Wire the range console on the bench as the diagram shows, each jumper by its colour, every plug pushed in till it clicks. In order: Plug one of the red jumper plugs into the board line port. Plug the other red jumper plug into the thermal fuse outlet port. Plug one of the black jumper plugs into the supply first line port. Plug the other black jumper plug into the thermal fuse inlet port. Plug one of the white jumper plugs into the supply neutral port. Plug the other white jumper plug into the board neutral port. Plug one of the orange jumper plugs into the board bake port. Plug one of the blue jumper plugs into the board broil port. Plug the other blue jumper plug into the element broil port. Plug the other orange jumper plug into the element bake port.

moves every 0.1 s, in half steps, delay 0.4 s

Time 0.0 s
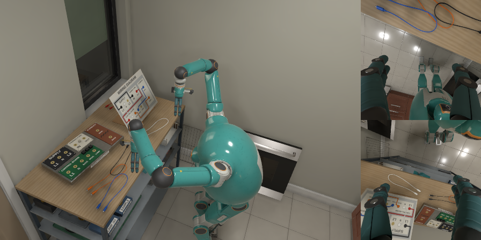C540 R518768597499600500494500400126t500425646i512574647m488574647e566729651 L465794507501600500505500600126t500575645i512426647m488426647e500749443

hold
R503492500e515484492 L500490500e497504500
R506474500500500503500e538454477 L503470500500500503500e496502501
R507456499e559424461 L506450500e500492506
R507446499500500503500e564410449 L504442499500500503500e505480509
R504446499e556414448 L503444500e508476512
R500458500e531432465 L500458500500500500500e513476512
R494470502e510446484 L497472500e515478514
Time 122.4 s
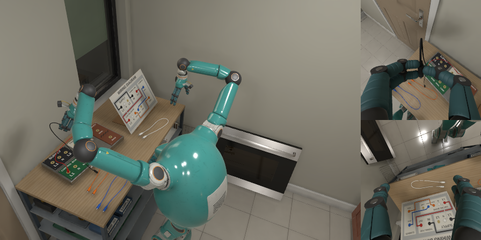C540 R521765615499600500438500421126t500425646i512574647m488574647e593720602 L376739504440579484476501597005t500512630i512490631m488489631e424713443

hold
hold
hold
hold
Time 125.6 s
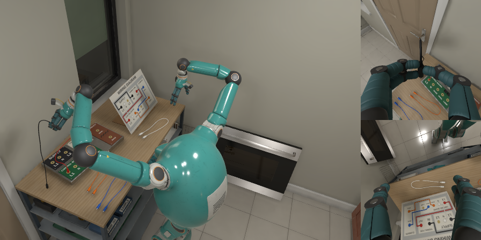C540 R521765615500600500438500421126t500425646i512574647m488574647e593720602 L370730497431570482476501597004t500512630i512490630m488489631e426713438

hold
hold
hold
hold
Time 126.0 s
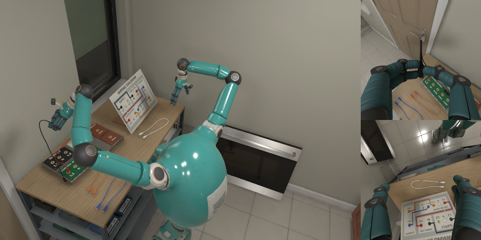C540 R521765615500600500438500421126t500425646i512574647m488574647e593720602 L370730497431570482476501597004t500512630i512490630m488489631e426713438

hold
hold
hold
Lt500484490i500516487
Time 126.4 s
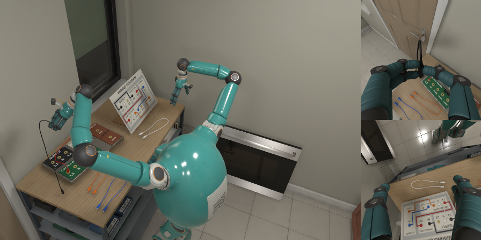C540 R521765615500600500438500421126t500425646i512574647m488574647e593720602 L370730497431570482476501597004t500511630i512490630m488489631e426713438

hold
hold
hold
hold
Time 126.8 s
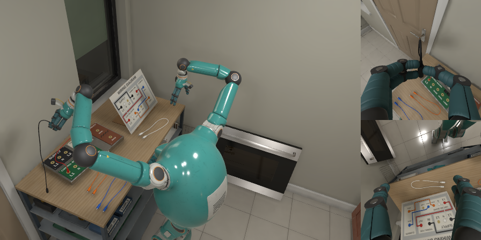C540 R521765615500600500438500421126t500425646i512574647m488574647e593720602 L370730497431570482476501597004t500512630i512490630m488489631e426713438

hold
hold
hold
hold
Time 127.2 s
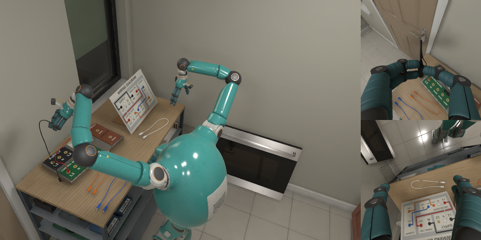C540 R521765615500600500438500421126t500425646i512574647m488574647e593720602 L370730497431570482476501597004t500512630i512490630m488489631e426713438

hold
hold
hold
hold
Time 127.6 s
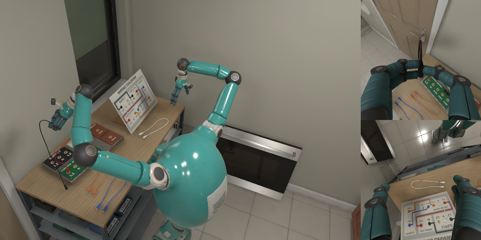C540 R521765615500600500438500421126t500425646i512574647m488574647e593720602 L370730497431570482476501597004t500512630i512490630m488489631e426713438

hold
hold
hold
hold
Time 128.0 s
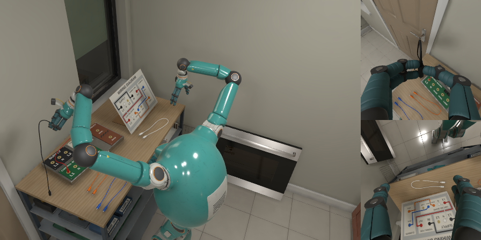C540 R521765615500600500438500421126t500425646i512574647m488574647e593720602 L370730497431570482476501597004t500512630i512490630m488489631e426713438

hold
Li500517486
hold
hold
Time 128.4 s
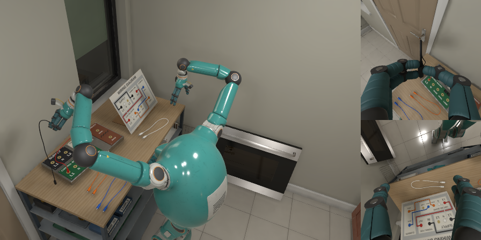C540 R521765615500600500438500421126t500425646i512574647m488574647e593720602 L370730497431570482476501597004t500512630i512490630m488489631e426713438

hold
hold
hold
hold
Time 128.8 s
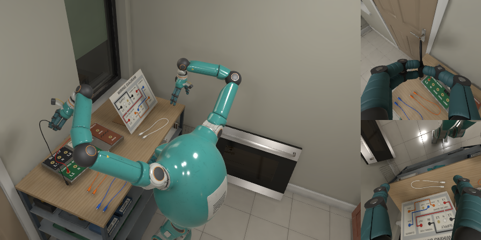C540 R521765615500600500438500421126t500425646i512574647m488574647e593720602 L370730497431570482476501597004t500512630i512490630m488489631e426713438

hold
hold
hold
hold
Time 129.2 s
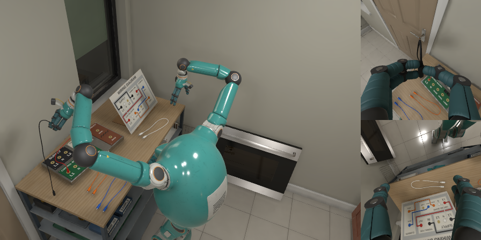C540 R521765615500600500438500421126t500425646i512574647m488574647e593720602 L370730497431570482476501597004t500512630i512490630m488489631e426713438

hold
hold
hold
hold
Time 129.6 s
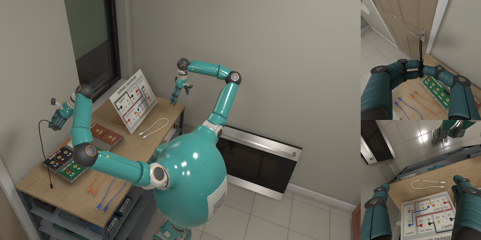C540 R521765615500600500438500421126t500425646i512574647m488574647e593720602 L370730497431570482476501597004t500512630i512490630m488489631e426713438

hold
hold
hold
hold
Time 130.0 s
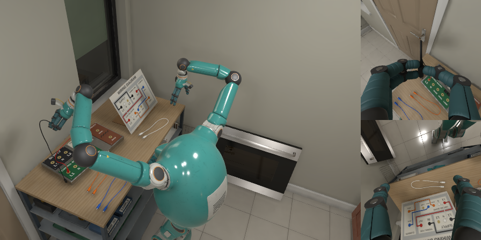C540 R521765615500600500438500421126t500425646i512574647m488574647e593720602 L370730497431570482476501597004t500512630i512490630m488489631e426713438

hold
hold
hold
hold
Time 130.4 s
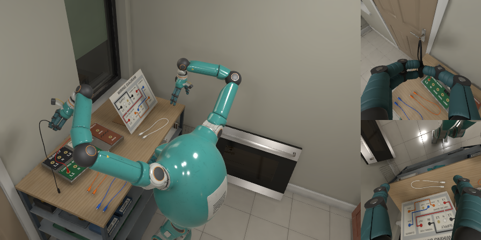C540 R521765615500600500438500421126t500425646i512574647m488574647e593720602 L370730497431570482476501597004t500512630i512491630m488489631e426713438

hold
hold
hold
hold
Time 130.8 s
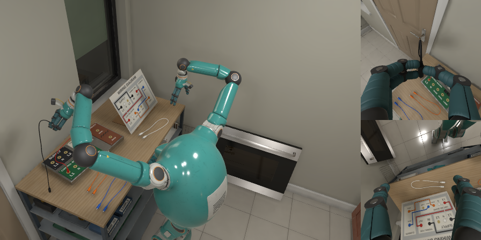C540 R521765615500600500438500421126t500425646i512574647m488574647e593720602 L370730497431570482476501597004t500512630i512491630m488489631e426713438

hold
hold
Lt500484491i500517485m500516491
hold
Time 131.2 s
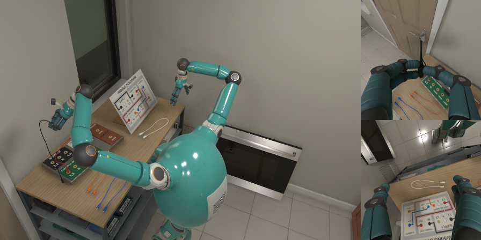C540 R521765615500600500438500421126t500425646i512574647m488574647e593720602 L370730497431570482476501597004t500512630i512491630m488489631e426713438

hold
hold
hold
hold
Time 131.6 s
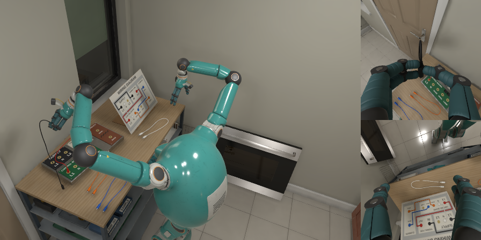C540 R521765615500600500438500421126t500425646i512574647m488574647e593720602 L370730497431570482476501597004t500512630i512491630m488489631e426713438

hold
hold
hold
hold
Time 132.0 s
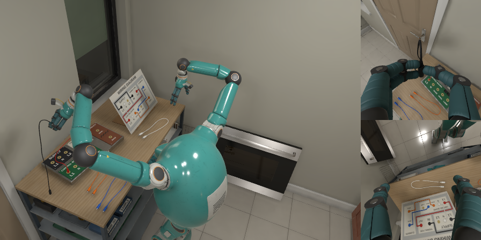C540 R521765615500600500438500421126t500425646i512574647m488574647e593720602 L370730497431570482476501597004t500512630i512491630m488490631e426713438

hold
hold
hold
hold
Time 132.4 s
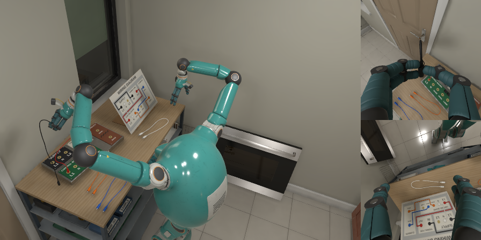C540 R521765615500600500438500421126t500425646i512574647m488574647e593720602 L370730497431570482476501597004t500512630i512491630m488490631e426713438

hold
hold
hold
hold
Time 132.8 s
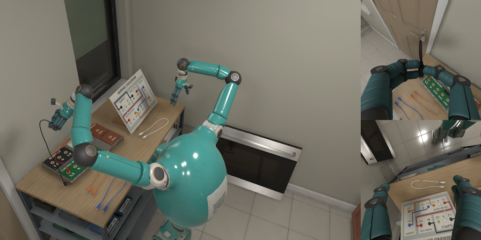C540 R521765615500600500438500421126t500425646i512574647m488574647e593720602 L370730497431570482476501597004t500512630i512491630m488490631e426713438

hold
hold
hold
hold
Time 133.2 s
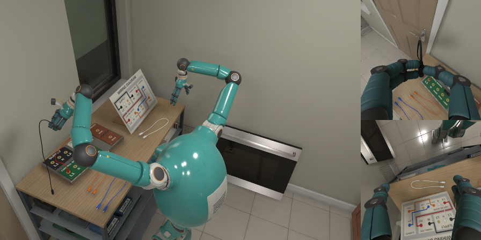C540 R521765615500600500438500421126t500425646i512574647m488574647e593720602 L370730497431570482476501597004t500512630i512491630m488490631e426713438

hold
hold
hold
hold
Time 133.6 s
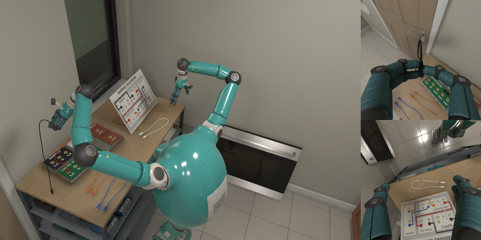C540 R521765615500600500438500421126t500425646i512574647m488574647e593720602 L370730497431570482476501597004t500512630i512491630m488490631e426713438

hold
hold
hold
hold
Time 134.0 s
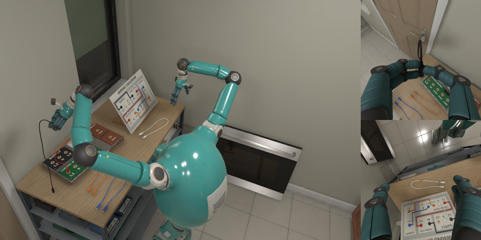C540 R521765615500600500438500421126t500425646i512574647m488574647e593720602 L370730497431570482476501597004t500512630i512491630m488490631e426713438

hold
hold
hold
hold
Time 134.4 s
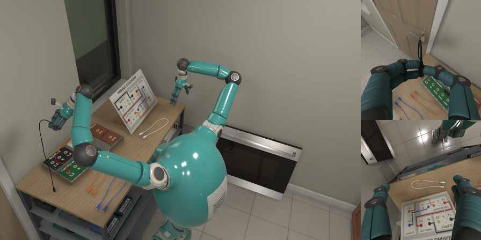C540 R521765615500600500438500421126t500425646i512574647m488574647e593720602 L370730497431570482476501597004t500512630i512491630m488490631e426713438

hold
hold
hold
hold
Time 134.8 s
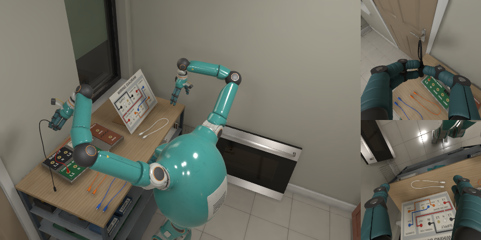C540 R521765615500600500438500421126t500425646i512574647m488574647e593720602 L370730497431570482476501597004t500512630i512491630m488490631e426713438

hold
hold
hold
hold
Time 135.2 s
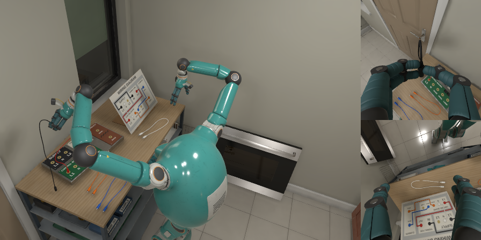C540 R521765615500600500438500421126t500425646i512574647m488574647e593720602 L370730497431570482476501597004t500512630i512491630m488490631e426713438

hold
hold
hold
hold
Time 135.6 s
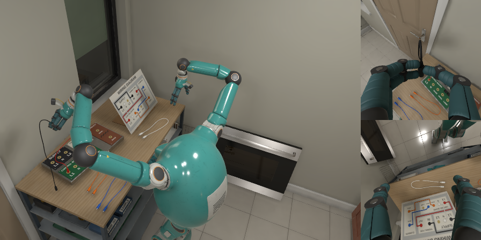C540 R521765615500600500438500421126t500425646i512574647m488574647e593720602 L370730497431570482476501597004t500512630i512491630m488490631e426713438

hold
hold
hold
hold
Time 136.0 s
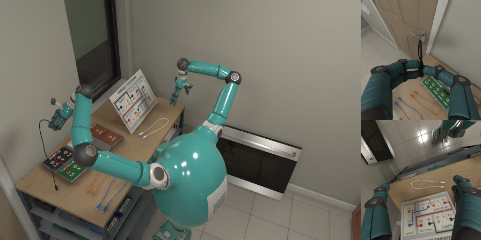C540 R521765615500600500438500421126t500425646i512574647m488574647e593720602 L370730497431570482476501597004t500512630i512491630m488490631e426713438

hold
hold
hold
hold
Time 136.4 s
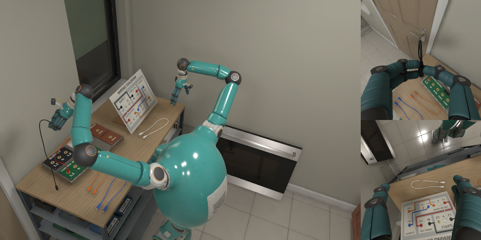C540 R521765615500600500438500421126t500425646i512574647m488574647e593720602 L370730497431570482476501597004t500512630i512491630m488490631e426713438

hold
hold
hold
hold
hold
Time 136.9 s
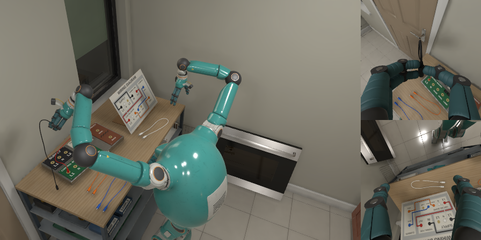C540 R521765615500600500438500421126t500425646i512574647m488574647e593720602 L370730497431570482476501597004t500512630i512491630m488490631e426713438

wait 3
L485530498
L469562495
L456580499500502503500
L451582508499502508500e485524498
L452586518498502513500
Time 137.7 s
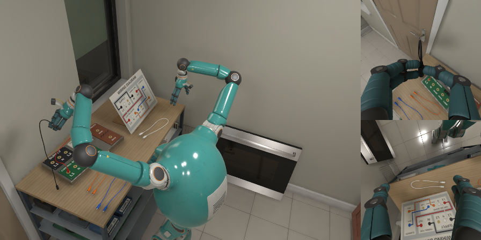C540 R521765615500600500438500421126t500425646i512574647m488574647e593720602 L370730497431570482476501597004t500512630i512491630m488490631e426713438

L454584527496504514500
L455582531496504514500
L457580535498504515500
L458582540496504517500
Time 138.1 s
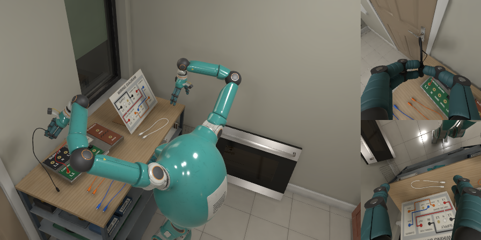C540 R521765615500600500438500421126t500425646i512574647m488574647e593720602 L362746497429568482476500597004t500512630i512491630m488490631e422719436

L460580546497504518500
L463580549497506518500e479530555
L466580549496506520500
L470580550496504520500
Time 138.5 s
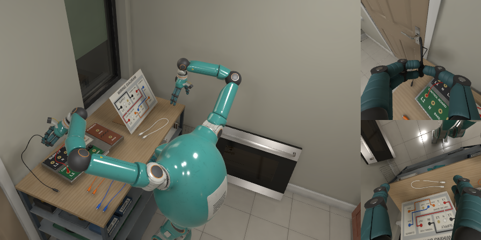C540 R521765615499600500438500421126t500425646i512574647m488574647e593720602 L352765503422559482479501598004t500512630i512491630m488490631e417725442

L473580551497504518500
L474582549497506518500
L477584550496506520500
L481586546497506521500
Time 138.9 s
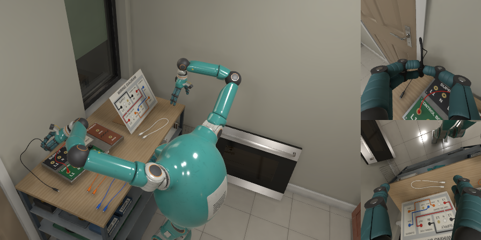C540 R521765615500600500438500421126t500425646i512574647m488574647e593720602 L343782514414548484482501598004t500512630i512491630m488490631e412732454

L486590542497504518500
L491588532499504511500
L496582522501502507500e509562543
L496572511e508552533
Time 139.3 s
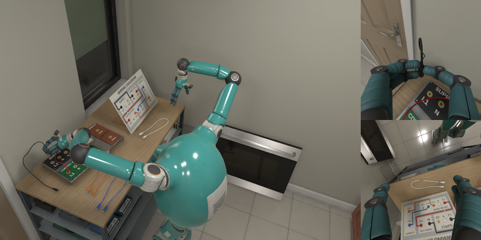C540 R521765615500600500438500421126t500425646i512574647m488574647e593720602 L337800525407534485485501599004t500512630i512491630m488490631e409745469

L500556506498502501500e507540520
L500532500t500481485i500514491m500516490
L500506500500500500500
hold
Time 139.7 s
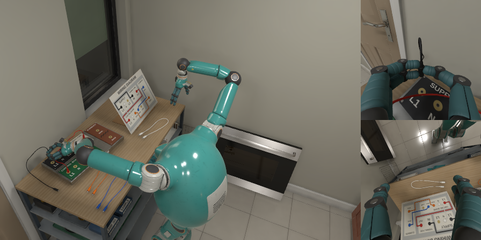C540 R521765615499600500438500421126t500425646i512574647m488574647e593720602 L335819532404525487487501599004t500512630i512491630m488490631e410761481

hold
hold
hold
L500498500
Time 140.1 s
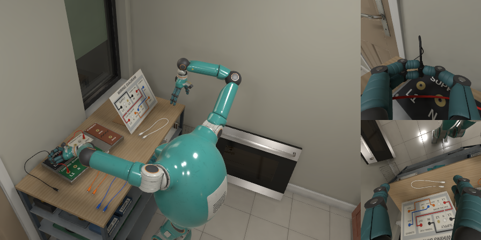C540 R521765615499600500438500421126t500425646i512574647m488574647e593720602 L335827532404524488488501599004t500512630i512491630m488490631e411767484

L500496500
hold
hold
hold
L503514503496502501500
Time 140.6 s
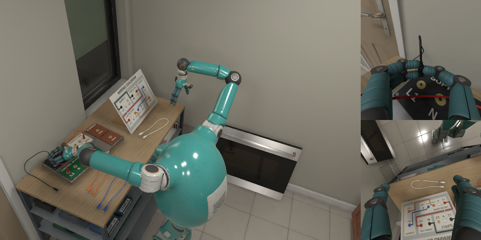C540 R521765615500600500438500421126t500425646i512574647m488574647e593720602 L335827532404525488488501599004t500512630i512491630m488490631e411767484

L504526505492502499500
L504530505
L500522503497500500500
L500522500
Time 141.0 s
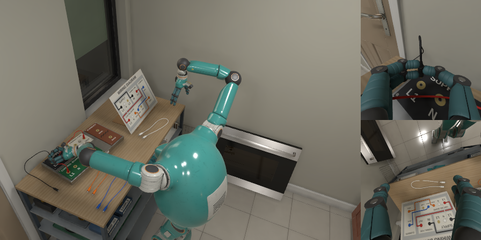C540 R521765615500600500438500421126t500425646i512574647m488574647e593720602 L335827533404524488488501599004t500512630i512491630m488490631e411766484

L500518500
L503518500
L504520499499502498500
L506524498499502496500
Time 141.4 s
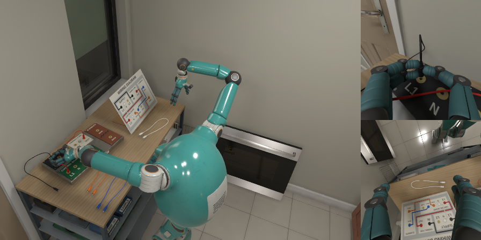C540 R521765615500600500438500421126t500425646i512574647m488574647e593720602 L335833533404524487488506599004t500512630i512491630m488490631e412771486

L509528498
L509534498498500494500
L509534498
L510532496
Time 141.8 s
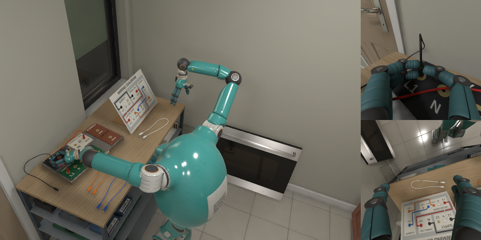C540 R521765615499600500438500421126t500425646i512574647m488574647e593719602 L335835533404524488489506599004t500512630i512491630m488489631e412773486

hold
L506520498499500496500
L504510499500500497500
L504508499
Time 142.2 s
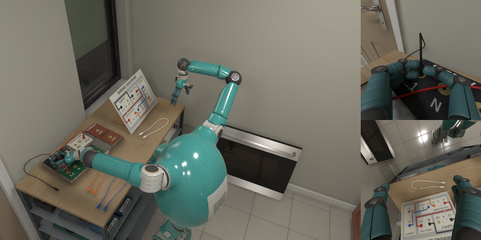C540 R521765615500600500438500421126t500425646i512574647m488574647e593719602 L335836533404524488489506599004t500512630i512491630m488489631e413774487

L504508499500500500500
hold
hold
Lt500481486m500517490
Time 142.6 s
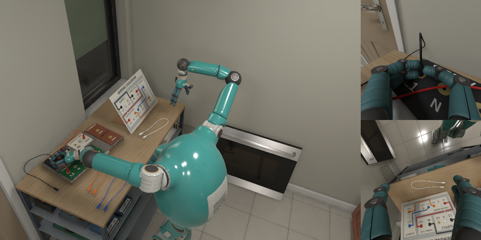C540 R521766615500600500438500421126t500425646i512574647m488574647e593720602 L335836533404525487489506599004t500512630i512491630m488489631e412774487

Lt500487490i500509494m500511493
Lt500498496i500499498m500501497
Lt500507499i500492500m500493499
Lt500508499i500491500m500492499
L502506499t500509501i500491501m500491501
Lt500504500i500496500m500492501
